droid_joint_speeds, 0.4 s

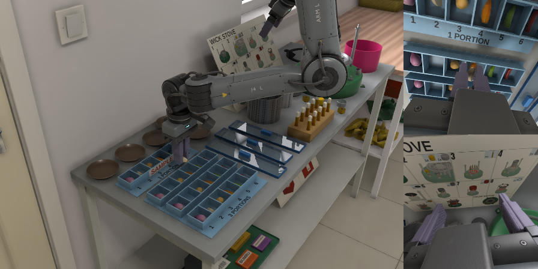R joints 5 64 -40 133 -53 -64 110, 349 -278 255, 48 -7 -87, 8 -99 12, 94. L joints -21 -6 29 103 -34 -80 4, 260 359 71, 1 -1 -100, -1 -100 1, 14. Torso joints 627. Base. Camera -356 1075 739, 51 -67 -53, -80 -60 0

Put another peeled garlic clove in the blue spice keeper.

[0.00, 0.00, 0.00, 0.00, 0.01, 0.00, -0.01, 0.00, -0.03, -0.14, 0.70, -0.04, -0.46, 0.15, -0.20, 0.87, 0.001, 0.000, 0.000, 0.000]
